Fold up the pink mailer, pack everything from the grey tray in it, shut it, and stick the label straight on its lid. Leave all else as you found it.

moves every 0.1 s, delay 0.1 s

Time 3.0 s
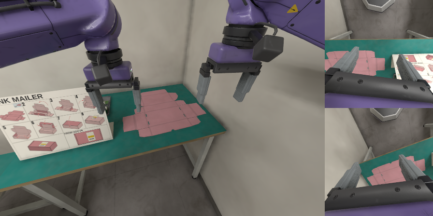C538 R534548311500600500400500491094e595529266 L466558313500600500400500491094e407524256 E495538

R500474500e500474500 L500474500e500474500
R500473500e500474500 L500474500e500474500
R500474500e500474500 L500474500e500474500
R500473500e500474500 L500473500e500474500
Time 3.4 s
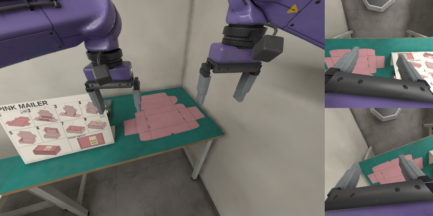C538 R534547311500600500400500491094e595529266 L466558313500600500400500491094e407524256 E495538

R499474499e500474500 L500473500e500474500
R500475499e501475501 L500475500e499474500
R500474500e500474500 L500474500e500473500
R500474500e501474500 L500475500e499474500
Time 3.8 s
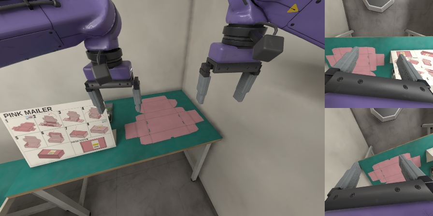C538 R534547311500600500400500491094e595528266 L466558313500600500400500491094e407523256 E495538

R500474500e500473500 L500473500e500473500
R500473500e500473500 L500473499e500473500
R500473500e500473500 L499472499e500473499
R500473500e500473500 L500473500e500473500
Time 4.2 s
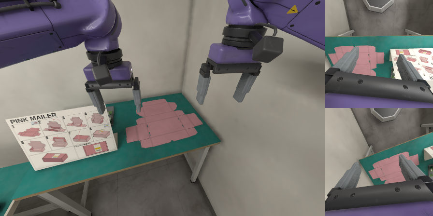C538 R534548311500600500400500491094e595529266 L466558313500600500400500491094e407524256 E495538

R500473500e500473500 L500474500e500473500
R500474500e501474500 L500475500e499474500
R500477500e502476501 L500477500e498475501
R500481500e503478502 L500480500e497477501
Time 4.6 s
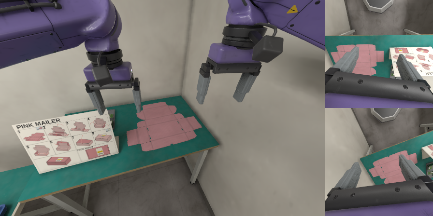C538 R534548311500600500400500491094e595529266 L466558313500600500400500491094e407524256 E495538

R500485500e503483502 L500484500e498481501
R500489500e501488501 L500489500e499487500
R500493500e500494500 Le500493500
hold
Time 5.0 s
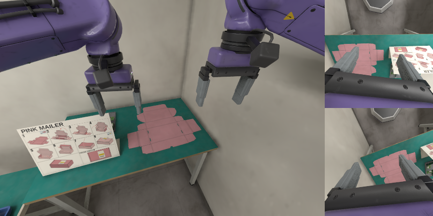C538 R534550311500600500400500491094e596529267 L466560313500600500400500491094e406524256 E495538

hold
hold
E503501
E521507
E552517
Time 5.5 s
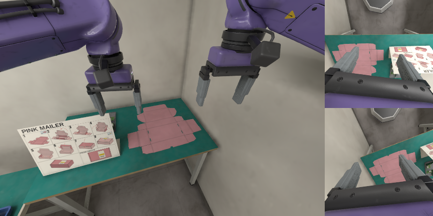C538 R534549311500600500400500491094e596529266 L466560313500600500400500492094e407523257 E495538

E587528
E612536
E619539
E605534
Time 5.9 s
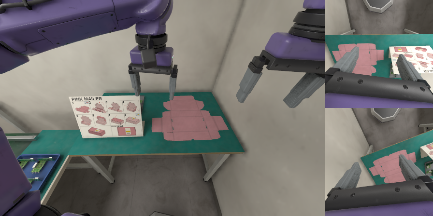C544 R560547295500600500403500524094e604526233 L496557319500600500403500524094e422521285 E514544

E573524
hold
hold
hold
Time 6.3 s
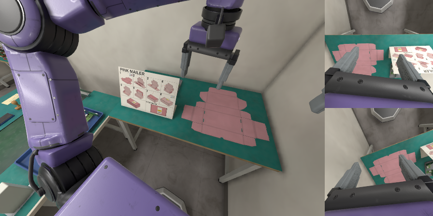C550 R579544273500600500414500552094e602524201 L525555315500600500415500552094e443518305 E531550

hold
hold
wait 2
B507500506
B521500518
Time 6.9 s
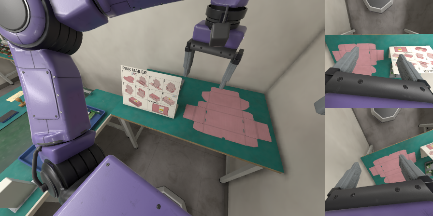C550 R579544273500600500415500553094e601524200 L526554315500600500415500553094e444518306 E532550

B538501532
R502502508 L502502507 B550502542
L502503510 B552502544
B546502538
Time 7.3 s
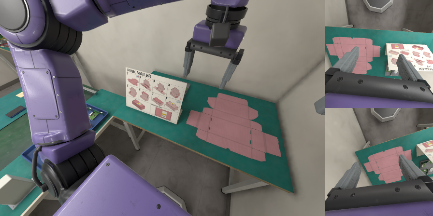C550 R579544273500600501415500553094e600524196 L526554315500600500415500553094e444518305 E532550

B531501526
hold
R496496488 L496496489
R497497488
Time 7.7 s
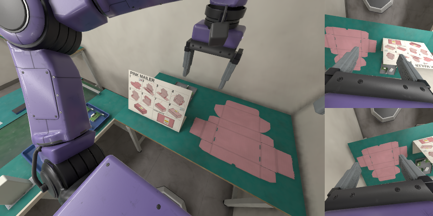C551 R579544272500600499415500553094e600523197 L525555315500600499415500553094e443518303 E532550

hold
hold
hold
hold
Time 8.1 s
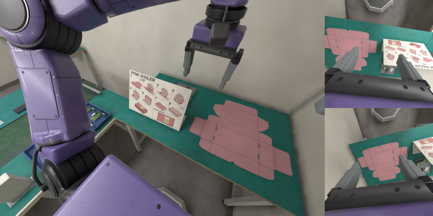C550 R579544273500600500415500553094e601524200 L525554315500600500415500553094e444518306 E532550

hold
hold
hold
hold
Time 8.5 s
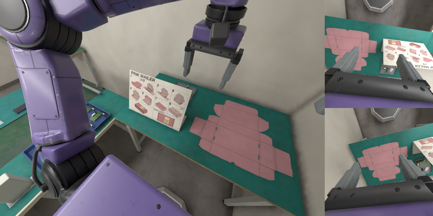C550 R579544273500600500415500553094e602524200 L526554315500600500415500553094e444518307 E532550

hold
hold
E488500
E462501
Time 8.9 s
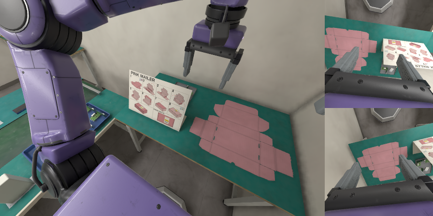C550 R579544273500600500415500553094e601524199 L525554315500600500415500553094e444518305 E532550

E427503
E395505
E376505
E376505
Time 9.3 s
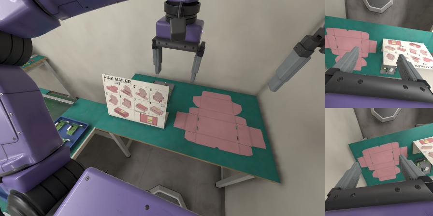C551 R563544294500600500404500527094e605523230 L500554320500600500404500528094e424518288 E516551

E396504
E431503
hold
hold
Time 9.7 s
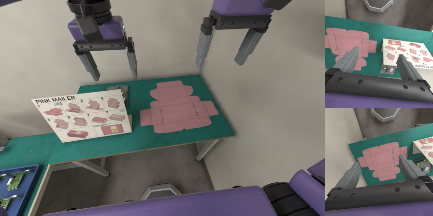C552 R530543315500600500401500487094e594523273 L462554313500600500401500487094e405517255 E493552

hold
hold
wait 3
R500504500e500504500 L500504500e500504500
R500511500e500511500 L500511500e500511500
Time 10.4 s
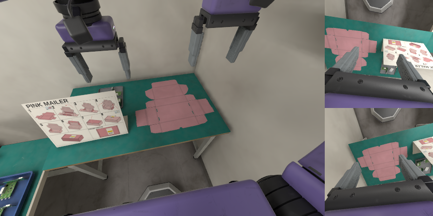C552 R528543316500600500401500484094e593523276 L460554312500600500401500484094e404517252 E491552

R500521500e501520500 L500521500e499520500
R500529500e502527501 L500529500e498526500
R500532500e502529501 L500532500e498528500
R500530500e501529501 L500530500e499528500
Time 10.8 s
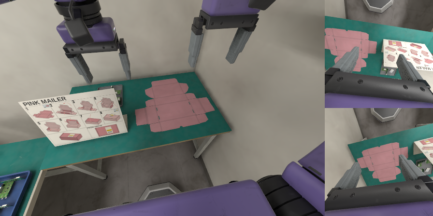C552 R528544316500600500401500484094e593523276 L460554312500600500401500484094e404517252 E491552

R500528500e501528500 L500528500e500527500
R500526499e500527500 L500526500e500527500
R500523499e498525499 L500523500e501526500
R500516500e497519498 L500516500e502521499
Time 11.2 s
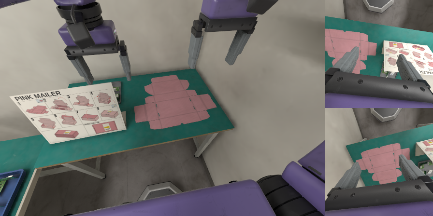C552 R528545316500600500401500484094e594524276 L460555312500600500401500484094e404518252 E491552

hold
hold
hold
R500500499
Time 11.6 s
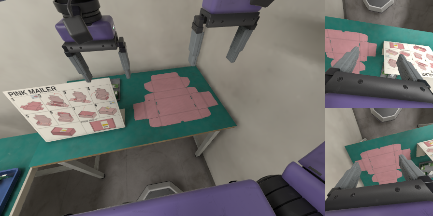C552 R528543316500600500401500484094e593523275 L460553312500600500401500484094e405517252 E491552

hold
hold
L502521510500499500460
L504542520500499500460
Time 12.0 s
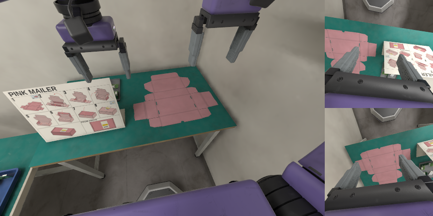C552 R528543316500600500401500484094e593523275 L460554312500600500401500484094e404517252 E491552

L506560529500499500460e497520529
L507564532500499500460e499523532
L508565532500498500460e501525533
L508564531501498500481e504524532
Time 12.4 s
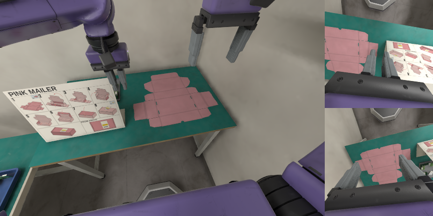C552 R528543316500600500401500484094e593523275 L462572321500600499402500482008e404522259 E491552

L508564530e505525531
L507563531501499499500e508526530
L507564531501498499500e510529530
L507564532e512531530
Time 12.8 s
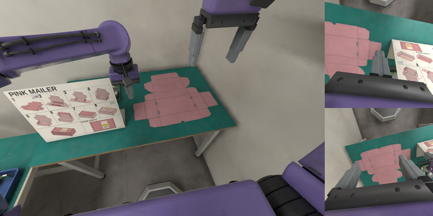C552 R528543316500600500401500484094e593523276 L464594332500600499402500481000e406531271 E491552

L507564531501498500500e514533529
L507564531e516534528
L507564531501498500500e519537527
L507561530e519537524
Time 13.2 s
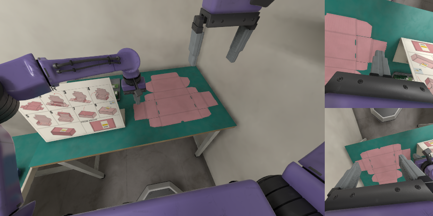C552 R528543316500600500401500484094e593523275 L467616342500600499402500478000e411541281 E491552

L505544522
hold
hold
hold
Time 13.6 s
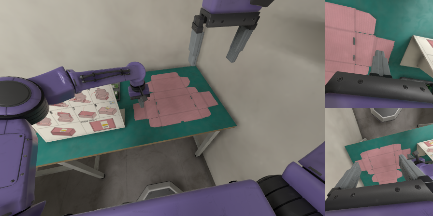C552 R528543316500600500401500484094e593523275 L468630349500600499403500477000e416551287 E491552

hold
L500500500
hold
R500501501
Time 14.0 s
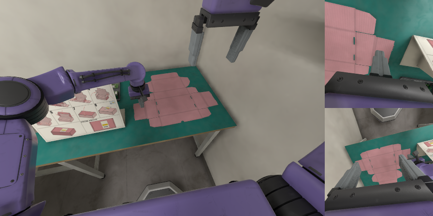C552 R528543316500600500401500484094e593523275 L468629349500600500403500477000e416551287 E491552

R498505503497500501500
R496514507493499501500e496501506
R493526514488498503500e493501509
R490539521484498504500e489501512
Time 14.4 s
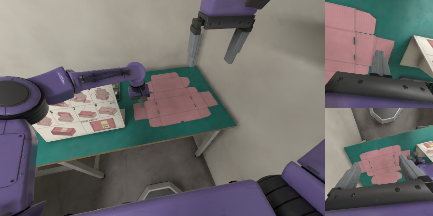C552 R527546317499600496401498483094e592523277 L468629349500600500403500477000e416551287 E491552

R489551528482499507500e487503516
R490562535482501509500e484505519
R495573542484502511500e482506521
R503582549487504512500e481508523
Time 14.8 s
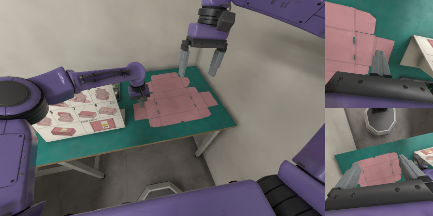C552 R524560325493597477402489483094e588524281 L468630349500600500403500477000e416551287 E491552

R514589555493505511500e480510524
R528593560500506509500e480512523
R543594561507505505500e480513522
R559590560513503500500e481513520
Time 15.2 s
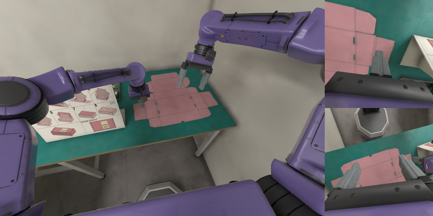C552 R528593345479592467404474491094e581527289 L468630349500600500403500477000e416551287 E491552

R571581556517501495500e482512518
R579568550519498491500e484511515
R581553544519496488500e485509512
R576539536517494486500e487508510
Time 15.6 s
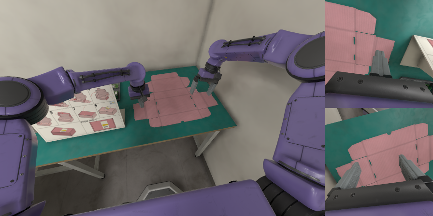C552 R548617362481596481403479488094e574532296 L468629349500600500403500477000e416551287 E491552

R566526528515493486500e488506508
R551516520511494489500e491504505
R533508513508496492500
R516503507
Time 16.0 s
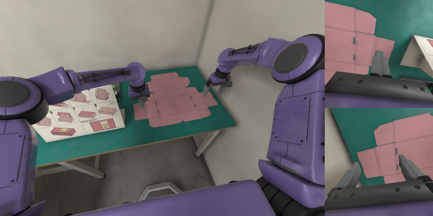C552 R571629372496600496402495479094e570535300 L468630349500600500403500477000e416551287 E491552

hold
hold
hold
R503518488500500500460 L517508498
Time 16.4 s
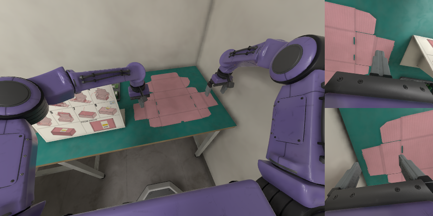C552 R575630374500600500403500477094e570535300 L468630349500600500403500477000e416551287 E491552

R506537477500500500460 L535517496
R508553467499500500460 L551525495e536515512
R508555469500500500460 L555526495e540517511
R504551477500500500460 L555526495e541521510
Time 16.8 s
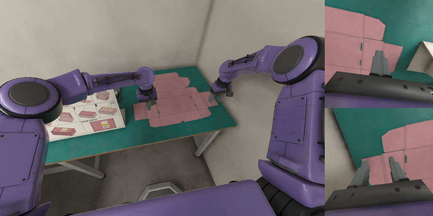C552 R577639368500600500403500477049e571536300 L477634348500600500403500477000e423553290 E491552

R500545486500500500481 L553526494e542521507
R498533494 L551527494e542523505
R499522498 L546529495e540525503
L534532497
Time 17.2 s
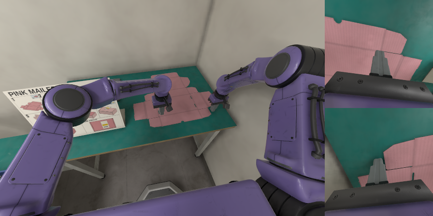C552 R578656362500600500403500477000e572541303 L497644346500600499403500477000e437561292 E491552

R500504500 L519533498
L507528499
L501520500
L500512501
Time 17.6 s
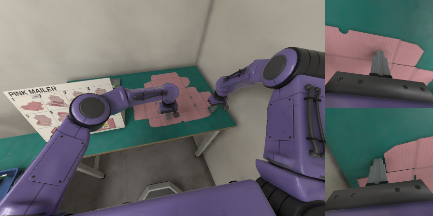C552 R578658362500600500403500477000e572542304 L504654345500600499403500477000e446569293 E491552

L500507501
L500505500
hold
L500501500
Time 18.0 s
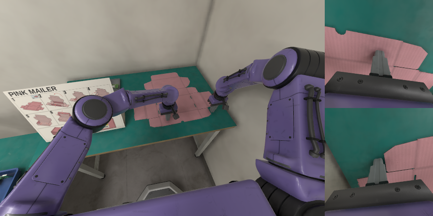C552 R578658362500600500403500477000e572542304 L504657345500600500403500477000e447571293 E491552

hold
hold
R500502500 L500502500
R500504500 L500503500
L500504500
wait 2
R499503500
R498502500 L500503501
R495502500
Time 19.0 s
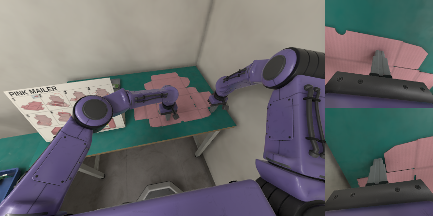C552 R578658363500600500403500477000e572543305 L504657346500600500403500477000e447571293 E491552

R493502499
R491502499
R492501499
R494499499
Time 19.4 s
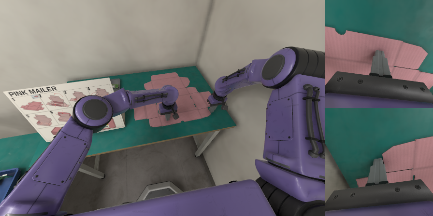C552 R576658362500600500403500477000e571542305 L504657346500600500403500477000e447571293 E491552

R496496500
R496490500
R494484499
R489476498
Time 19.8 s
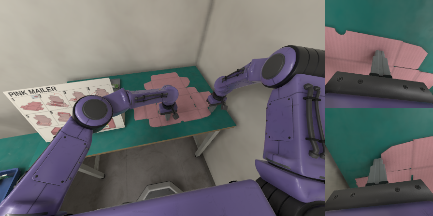C552 R576657362501600500403501477000e570541304 L504657346500600500403500477000e447571293 E491552

R482470497
R472471494
R464477492
R457488491
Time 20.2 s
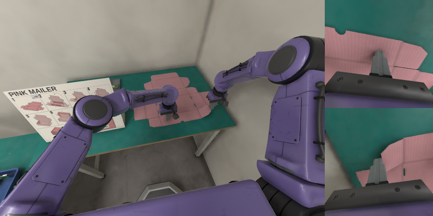C552 R572647361501600500403501477000e567535301 L504657346500600500403499477000e447571293 E491552

R454499490
R457506492
R462510492
R468515493
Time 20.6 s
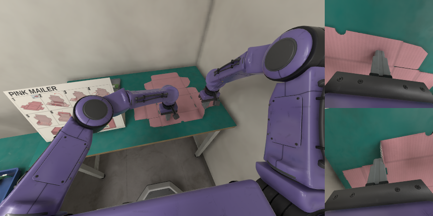C552 R559644358500600500403500477000e561531298 L504657346500600500403500477000e447571293 E491552

R476518495
R483520496
R487521497 L499501500
R492519498 L494490499
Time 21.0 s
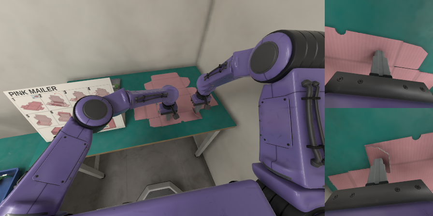C552 R549650356500600500403500477000e555533300 L504657346500600500403500477000e447571293 E491552

R493514499 L487480498
R485504497 L473476495e468475500
R474496494 L460482491e457476499
R467495491 L449492488e450479497
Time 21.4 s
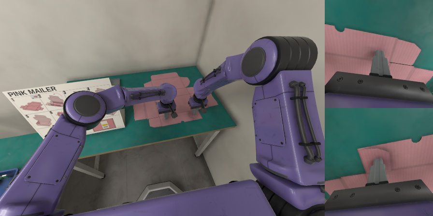C552 R546655355500600500403500477000e553535301 L501652345500600500403500477000e442565293 E491552

R470499492 L444497487e450480494
R481506495 L443500487e451483491
R492511498 L446502487e454488490
R499512500 L460511490
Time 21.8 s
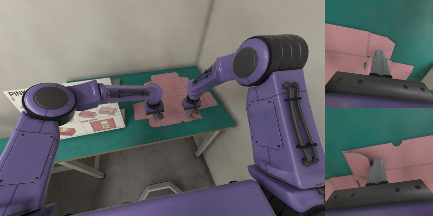C552 R536654352500600500403500477000e547534300 L483650341501600501403501477000e426558291 E491552

R501510500 L475519494
L489519497
hold
hold
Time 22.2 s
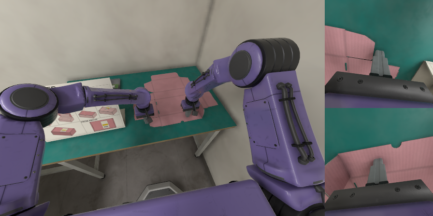C552 R536657353500600500403500477000e547536302 L473654338501600500403501477000e418559290 E491552

hold
hold
hold
hold
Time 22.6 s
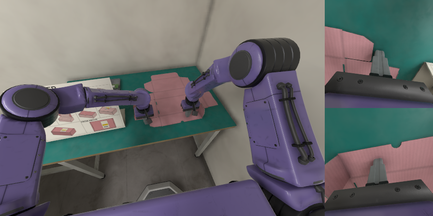C552 R536657353500600500403500477000e547536302 L472655338500600500403500477000e417559290 E491552

L501501502
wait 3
L500505502
L501508503
L503509503
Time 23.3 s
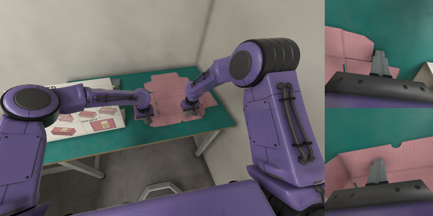C552 R536657353500600500403500477000e547536302 L472656338500600500403500477000e418559290 E491552

L506505503
L506502502
L506500502
L504498502
